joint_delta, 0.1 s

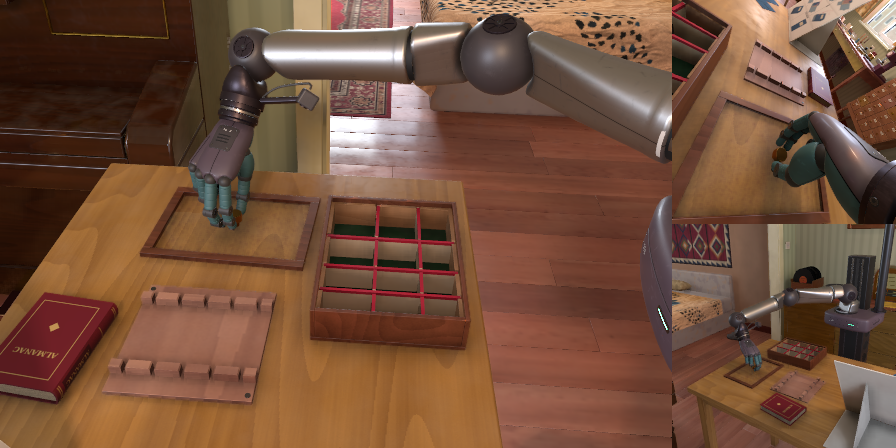R joints 36 89 73 30 -37 80 -90, 701 -130 27, 0 0 -100, 22 98 0, 24, tips 15 28 124, 24 66 125, 7 67 125, -10 40 66, -21 39 59. Torso joints 660. Camera 392 621 589, 16 -79 -59, -98 -21 1

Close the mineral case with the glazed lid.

R503504499505500491496494t500502500i500495500m500496500r500500500l500500500
